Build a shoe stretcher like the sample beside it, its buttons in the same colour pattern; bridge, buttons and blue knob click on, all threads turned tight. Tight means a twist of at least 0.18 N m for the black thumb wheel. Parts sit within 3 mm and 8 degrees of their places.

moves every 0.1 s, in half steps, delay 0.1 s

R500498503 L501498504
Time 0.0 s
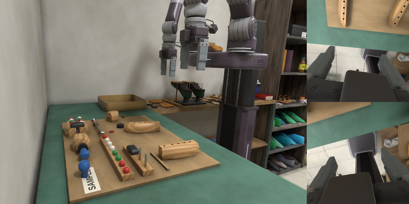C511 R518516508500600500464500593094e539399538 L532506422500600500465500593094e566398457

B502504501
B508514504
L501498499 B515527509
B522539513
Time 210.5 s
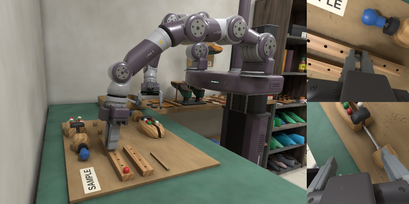C511 R497556490503577436400500495094e521448531 L468567395489599492442500581015e529473422

L544454555503452497500
L558460575504436496500
L562474582504428496500
L565480582503424497500
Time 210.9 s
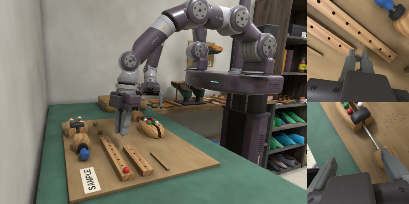C511 R497556490503577436400500495094e521448531 L477559407493599490417499556015e532459428

L565482582503422497500
L564482580501424499500
L564482583500424497500
L564484580499426499500
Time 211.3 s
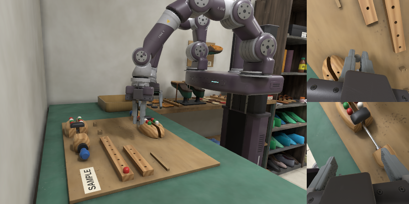C511 R497556490503577436400500495094e521448531 L488556422498599488401500511015e536448438

L558488575497430497500
L544498555499450499500
L527508532499470499500
L514508514
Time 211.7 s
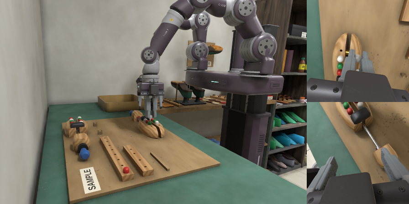C511 R497556491503577436400500495094e521448531 L499554437505599487406500465015e539442447

L507502504501496499500
hold
hold
L503512497
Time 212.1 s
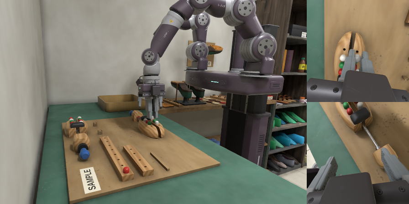C511 R497556490503577436400500495094e521448531 L501555439506599488409501459015e539442448

L503524497
L504524499
L501518499
L503516500
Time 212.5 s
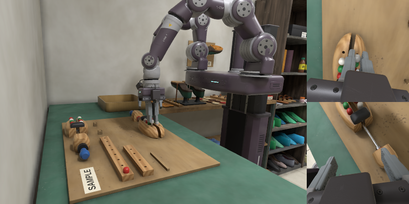C511 R497556490503577436400500495094e521448531 L501559438507599488409501459015e538445447

L503516500
L501516501
L501518499
L503520500
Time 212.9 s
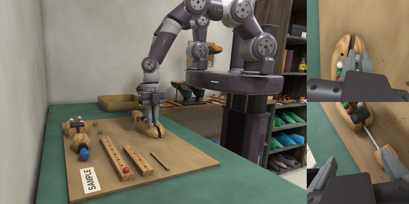C511 R497556490503577436400500495094e521448531 L501562438506599488409501459015e536447447

L503526500
hold
hold
L503512500
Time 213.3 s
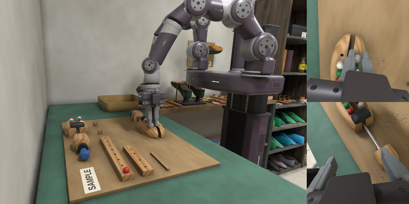C511 R498556491503577436400500495094e521448531 L501563438506599487409500459015e536448447

L503504500
L503498500
L503492500
hold
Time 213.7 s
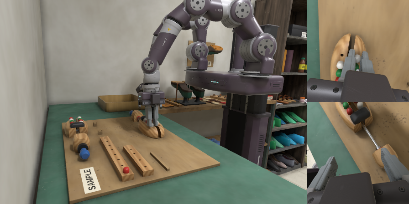C511 R497556490503577436400500495094e521448531 L501563438506599488409501459015e536448447

hold
hold
L501496499
hold
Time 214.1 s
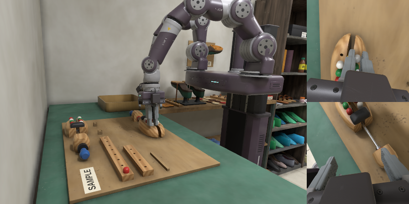C511 R497556490503577436400500495094e521448531 L501562438506599487409501459015e537447448

L501502499
L503506500500500500510
L503504500500500500507
hold
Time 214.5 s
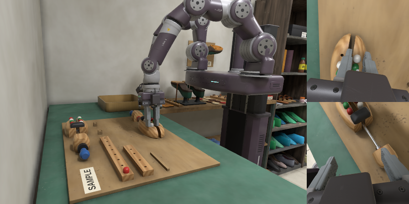C511 R497556490503577436400500495094e521448531 L501563438507599487409501459022e536448447

hold
hold
L503492500
L503484500
L503476500
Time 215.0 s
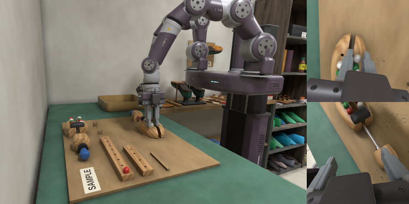C511 R497556490503577436400500495094e521448531 L501562438506599487409501459022e536448447

L501470493500504500500
L493456462501520501500
L486448424501538501508
L478460394501554501500
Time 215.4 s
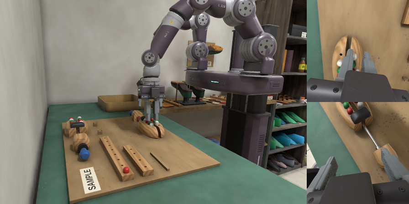C511 R497556491503577436400500495094e521448531 L500556435505599488406501465022e539443446

L476482380501560501500
L474494376501562501500
L476498374499564501500
L474500376497564503500
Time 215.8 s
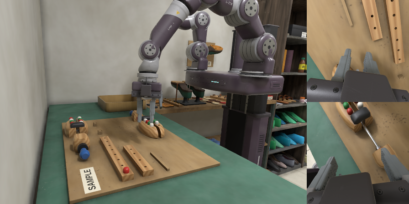C511 R497556490503577436400500495094e521448531 L495551411499599489400500506030e541443432

L474500373496564501500
L474502376494564503500
L474508378493564504500
L476528388493562504500
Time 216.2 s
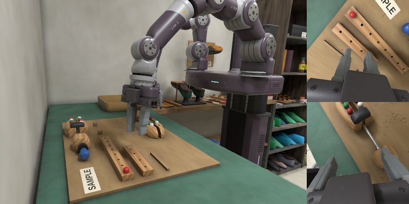C511 R497556490503577436400500495094e521448531 L488552382492599490417499556030e541450417

L480546404492556503500
L486550438494538503500
L491540469496520501500
L497522492497508503500
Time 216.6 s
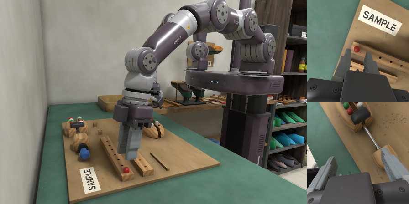C511 R497556490503577436400500495094e522448531 L484560364487599491440499580030e540466406

hold
hold
hold
L499522501
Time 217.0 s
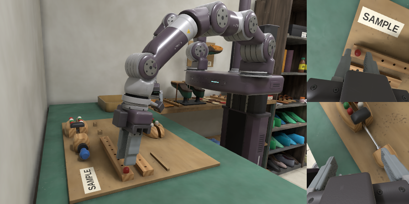C511 R497556490503577436400500495094e522448531 L484562364486598490442500582030e540469405

L496540501
L499534501
L500514500500500500470
L501502501
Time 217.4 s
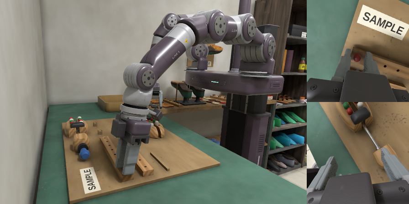C511 R497556490503577436400500495094e521448531 L483569364486598490442500581030e539474405

hold
hold
hold
hold
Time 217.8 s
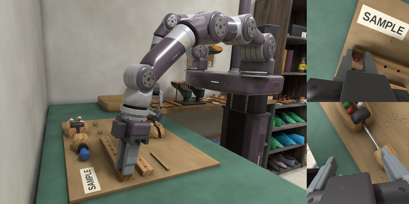C511 R497556490503577436400500495094e521448531 L483569364486598490442500581015e539475404

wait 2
L501496501
L501486501
L504474507500496500500
L516462544501480499500
